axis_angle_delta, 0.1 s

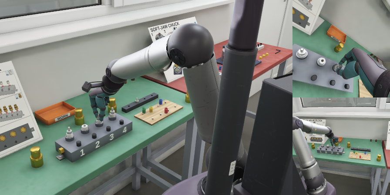R 527 181 79, -1 1 -100, 99 14 -1, 5, tips 15 31 124, 16 59 126, 7 44 65, -10 41 58, -22 42 52. Base. Camera -397 541 644, 77 -47 -44, -51 -86 2

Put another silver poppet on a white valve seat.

position: 0.0 0.0 0.0; rotation: -0.36 0.92 0.17 0.1; gripper: 0.0; thumb: 0.0 0.8 -0.2; index: 0.1 -0.8 -0.2; middle: 0.0 0.0 0.0; ring: 0.0 0.0 0.0; little: 0.0 0.0 0.0
base: 0.0 0.0 0.0
